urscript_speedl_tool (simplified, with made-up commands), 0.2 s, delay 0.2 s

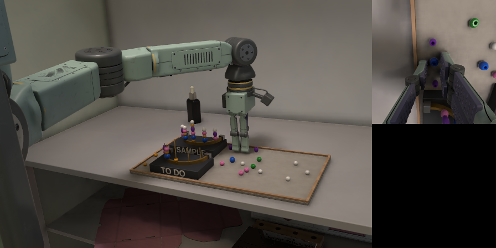R 121 401 1008, 0 100 0, -46 0 -89, 19. Base. Camera 431, -3 32 95, 100 8 0

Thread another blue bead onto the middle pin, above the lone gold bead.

speedl(in_tool([0.000, 0.000, 0.000, 0.00, 0.00, 0.00]), a=5)
rq_move(233)
set_base([0.000, 0.000, 0.00])
